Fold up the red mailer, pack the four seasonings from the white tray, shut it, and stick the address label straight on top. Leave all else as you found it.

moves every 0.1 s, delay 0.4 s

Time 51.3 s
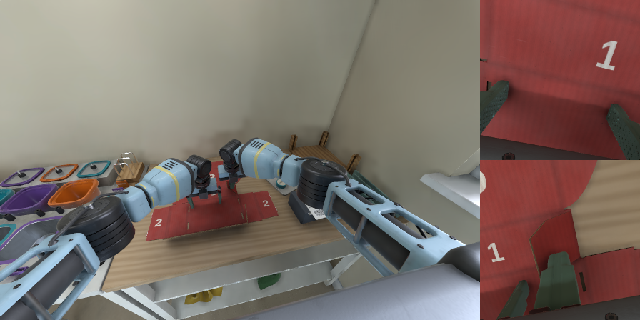C537 R490640376497599513598500522000e546572317 L465647360500600501598499521109e432576292

R508493500502500498500e520493507
R516476497503500498500e539485512
R526470492503500500500e552483511
R533476485502500500500
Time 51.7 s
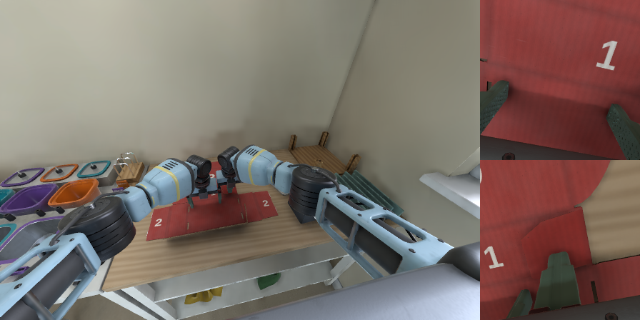C537 R488645376495599513597502522000e544574316 L464647361500600501598500521109e432576293

R539489481
R543500481
R546509488
R547514496
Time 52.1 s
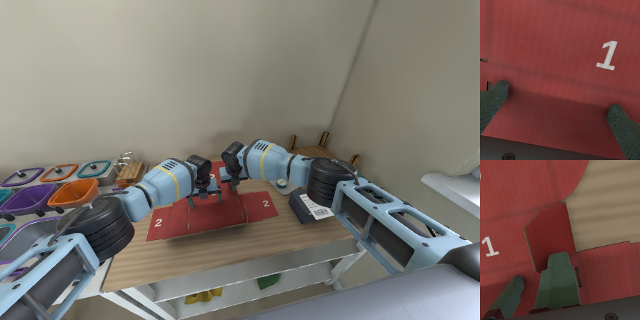C537 R497635372496599517598500522000e564568320 L464647360500600501598499521109e432576292

R547517501e538502489
R547519503e534501488
R547519505
R545518505500500500500
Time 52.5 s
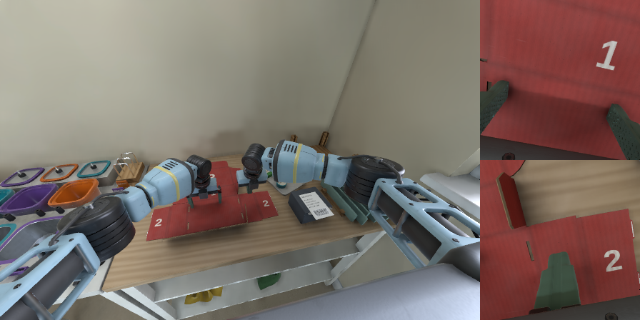C537 R518636365496598517597500522000e585569317 L464647360500600501598499521109e432576292

R530520503
R511521502
R500516502
hold
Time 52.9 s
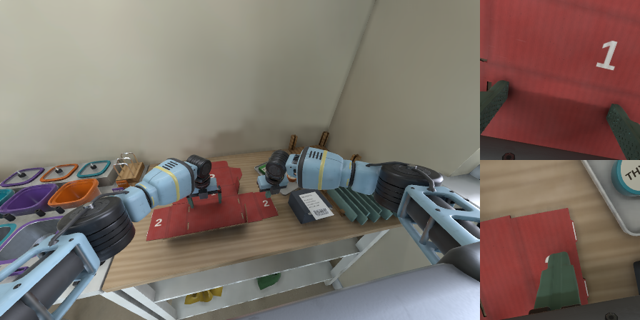C537 R536642366496598517598500522000e600570311 L464647360500600501598499521109e432576292

hold
R495505501
R491504499
R489504499
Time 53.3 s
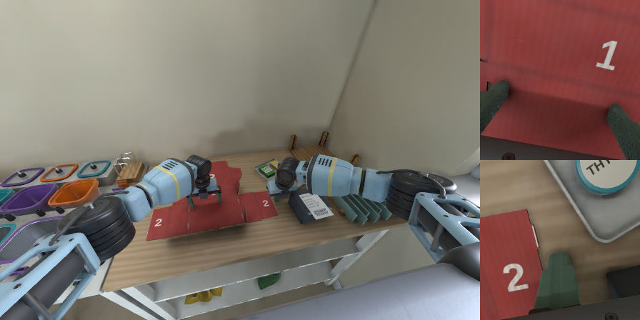C537 R542648366496598517598500522000e601572310 L464647361500600501598499521109e432576293

R490504499
R491504500
R492503500
R493501500
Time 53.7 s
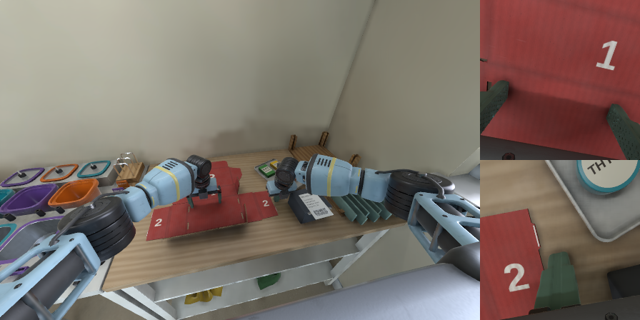C537 R540648365497598518598499522000e599572310 L464647361500600501598499521109e432576293

R495498501
R494493501
R494489501
R491486500
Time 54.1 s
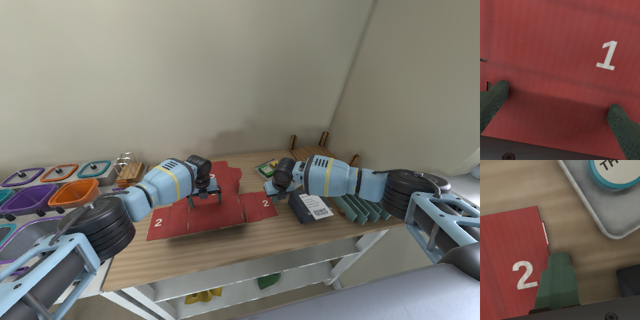C537 R539648365497598518598499522000e599572311 L464647361500600501598499521109e432576293

R488484499e498490504
R483482498
R477482497
R471484496
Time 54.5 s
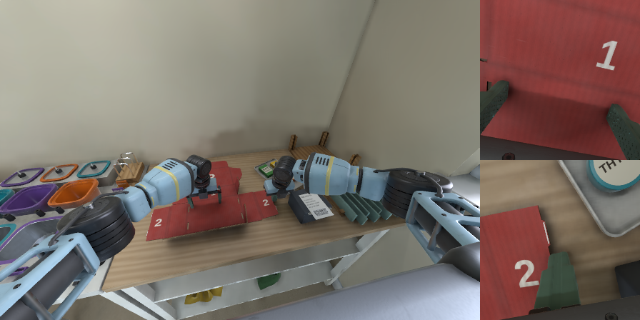C537 R538643365497598518598499522000e599570311 L464647360500600501598499521109e432576292

R466489494
R464498494498500501500
R466504495497500500500
R469509496497500500500
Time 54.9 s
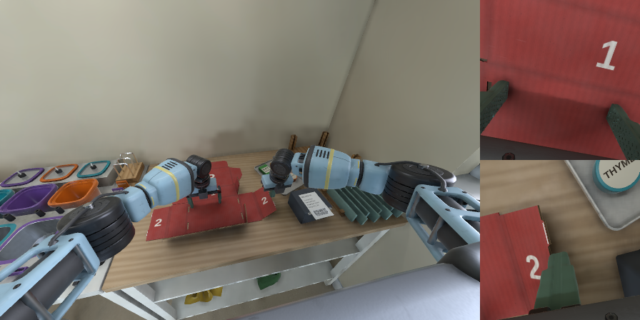C537 R533635364498598518598498522000e596566313 L464647361500600501598499521109e432576293

R473515496
R477520497498500500500e480508503
R482522498e483508502
R489518499e489507500
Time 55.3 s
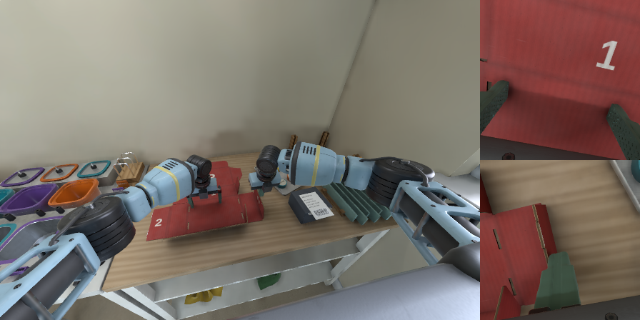C537 R518634360497599515598499522000e586568317 L465647360500600501598499521109e432576292

R494512501
hold
R500501502500500501500
R507484504501500501500
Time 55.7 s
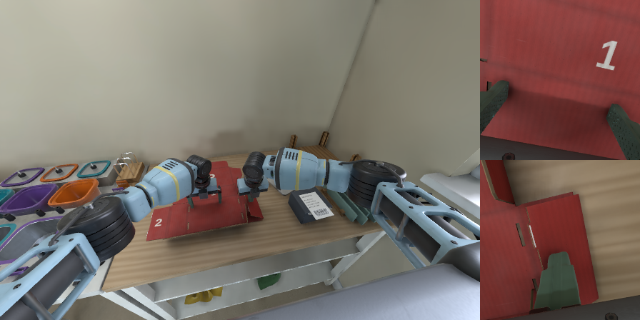C537 R511641358498599514598499522000e579571317 L465647360500600501598499521109e432576292

R516468506502500501500
R527468508502500500500
R536479510501500500500
R537499510e528494492
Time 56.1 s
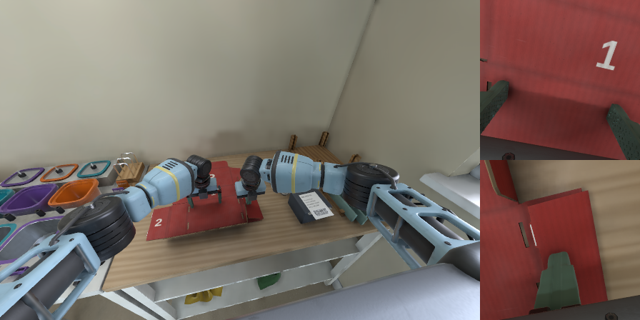C537 R510642358497599514598500522000e580571317 L464647361500600501598499521109e432576293

R531517510500500500500
R518534507
R506543504
R500539502
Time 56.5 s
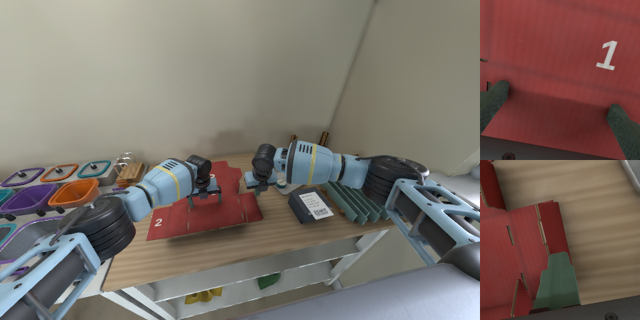C537 R525631362496598517598500522000e593565315 L464647361500600501598499521109e432576293

R498528502
R498515502
hold
hold
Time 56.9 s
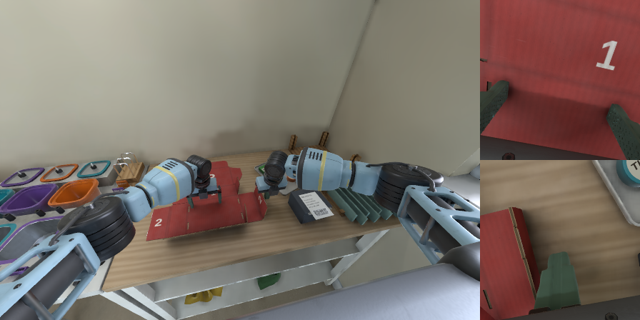C537 R529644363496598517598500522000e594572313 L464647360500600501598499521109e432576292

R492505500
R484504498
R480504498e488500505
R483503498
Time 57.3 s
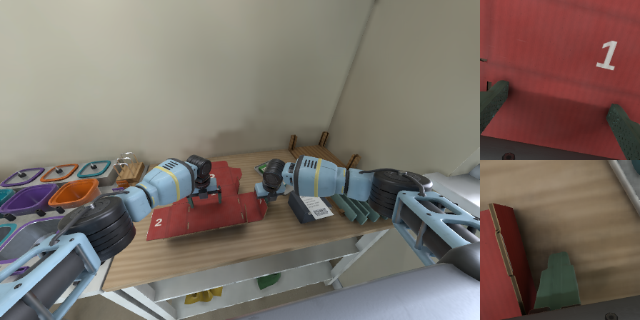C537 R529648363496598517598500522000e593573313 L464647361500600501598499521109e432576293

R488500499
R493497500
R496491502
R495486502
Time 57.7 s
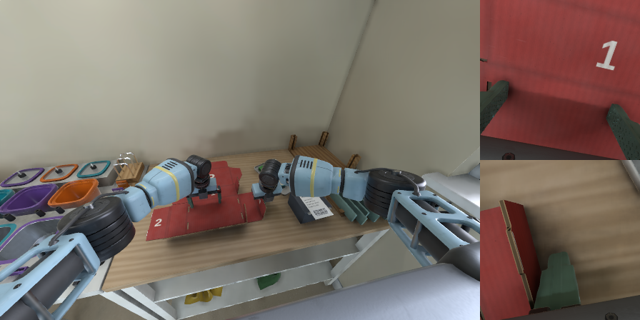C537 R525648362497598517598499522000e589573314 L464647361500600501598499521109e432576293

R492482501
R488479500
R482477499
R477478497
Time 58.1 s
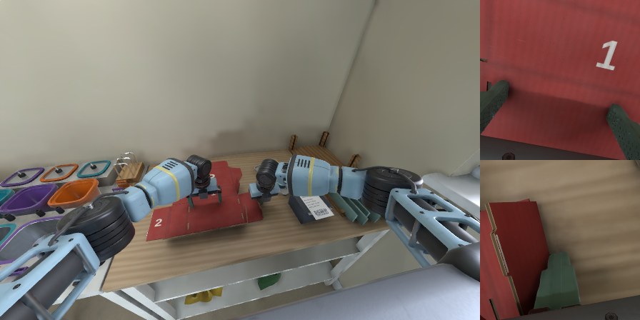C537 R523645361497598517598499522000e589572315 L464647360500600501598499521109e432576292

R471482496
R472486496
R498485502e503490501
R526479508500500501513e524485496 L499516498499501501483
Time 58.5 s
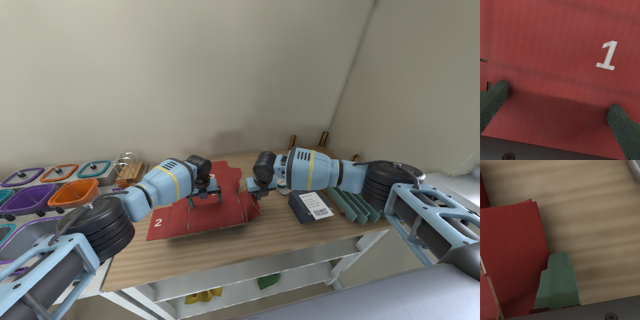C537 R518636360497598517598499522000e586568317 L464647360500600501598499521109e432576292

R520470508e519483498 L499499496
R496469503500500500532e499485503 L500479494499501501465
R475478499501500500500e482490506 L498459494
R465490496502500500533e473495506 L497453489500501500477
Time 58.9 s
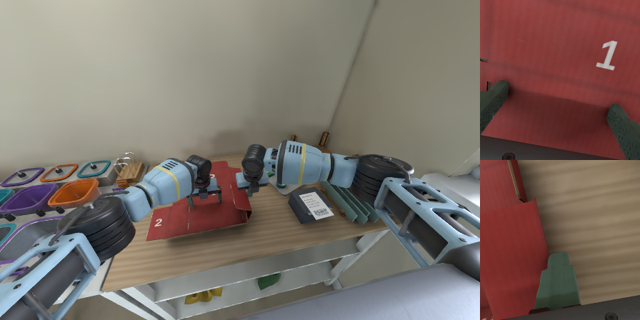C538 R514627359497598518598499522000e588564317 L465647360500600501598499521109e433576292

R464503495501500500500 L493469475
R465505497501500500533 L487483465499500500482e456495488
R465503498502500500500 L482493459e453498483
R463503497502500501533 L480498455499500499485
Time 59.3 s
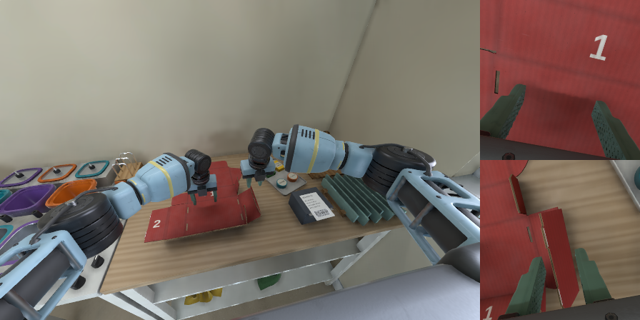C538 R511616359495598519598500522043e582559318 L465634357500600501598500520068e422569291

R464510496501500501500 L480501454
R467518497501500500513 L481501455499500500485
R477535498501500500500 L481501455
R489549499e486523495 L480500455498499500486
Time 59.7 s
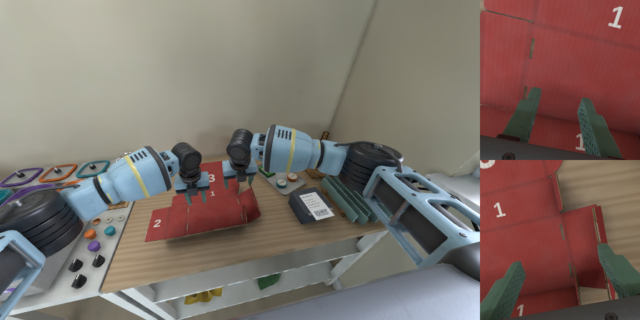C538 R493616358495597522598500522097e569560320 L457626339500600501598500520029e403568285

R498557499e492526494 L481500454
R500554500e493525493 L483500458
R501542500 L489501473
R500526500
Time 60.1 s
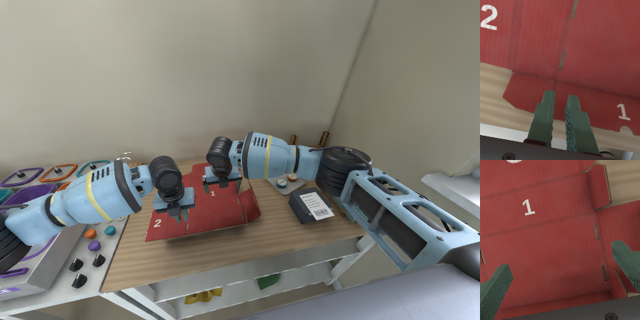C538 R483630357495597523598500522110e558567319 L449625320499600501598500521000e387569274

R501519500
R501518499 L500502500
R502519499
hold
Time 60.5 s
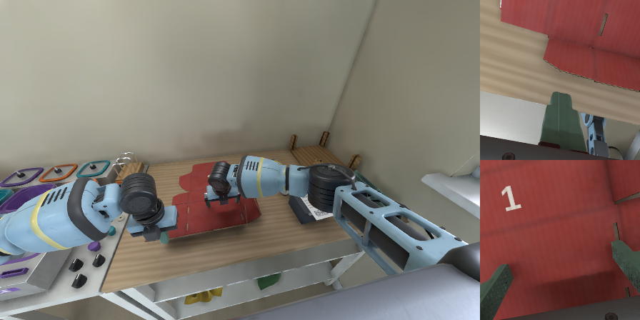C538 R483646357495597524598500522110e555575317 L444624308500600501598500521000e379569267

hold
hold
hold
hold
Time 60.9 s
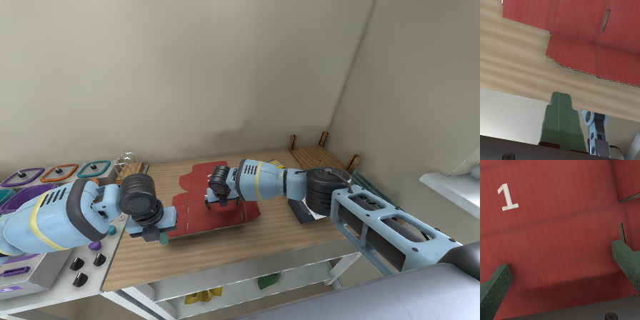C537 R482647358494597525598500522110e554576317 L444625309499600500598501521000e379569268

L499499504
L499499505
hold
L499500503
hold
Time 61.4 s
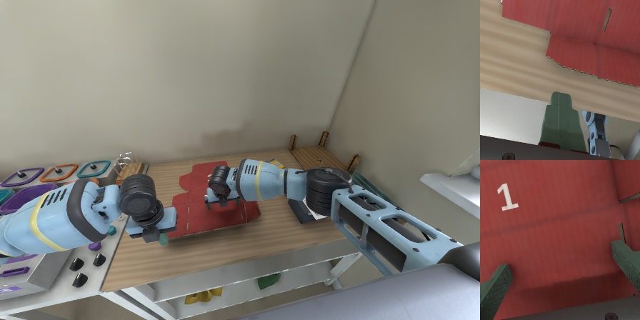C538 R482647358495597524598500522110e554575317 L444625309500600500598501521000e379569267

hold
L495520507
L492540512501499499500e502514496
L493547513e504516497
L495539514
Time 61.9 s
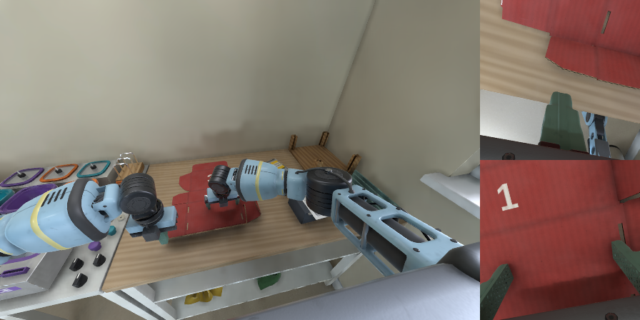C538 R482647358495597524598500522110e555575317 L444625309499600500598501521000e379569267

L495524520
R501519499 L493514530
L495511536
L503499535
